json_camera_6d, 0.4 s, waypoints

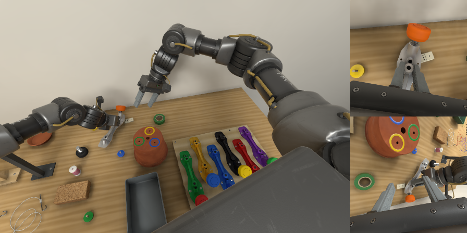R -133 -53 638, -49 76 42, -61 5 -79, 64. L -301 25 758, 6 11 99, 99 11 -8, 19. Base. Camera 623, 0 -65 -76
{"right": {"position": [-0.133, -0.053, 0.638], "rotation": [0.623, 0.646, -0.440, -0.610, 0.049, -0.791], "gripper": 0.064}, "left": {"position": [-0.301, 0.025, 0.758], "rotation": [0.116, -0.988, 0.102, 0.991, 0.109, -0.075], "gripper": 0.019}, "base": [0.000, 0.000, 0.000]}

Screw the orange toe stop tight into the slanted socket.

{"right": {"position": [-0.133, -0.053, 0.637], "rotation": [0.623, 0.646, -0.440, -0.610, 0.050, -0.791], "gripper": 0.064}, "left": {"position": [-0.315, 0.020, 0.776], "rotation": [-0.133, -0.990, 0.037, 0.984, -0.128, 0.120], "gripper": 0.009}, "base": [0.000, 0.000, 0.000]}
